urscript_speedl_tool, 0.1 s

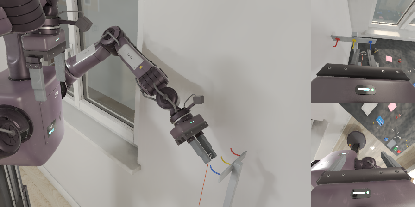R -228 217 525, 0 100 0, 0 0 -100, 110. L 182 423 560, 59 58 -57, -69 -1 -72, 21. Base. Camera 1739, 3 43 90, 100 -7 0

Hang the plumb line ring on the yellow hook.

speedl(in_tool([0.000, 0.000, 0.000, 0.00, 0.00, 0.00]), a=5) # right
rq_move(0) # right
speedl(in_tool([-0.001, -0.048, 0.000, 0.00, 0.00, 0.00]), a=5) # left
rq_move(228) # left
set_base([0.000, 0.000, 0.00])
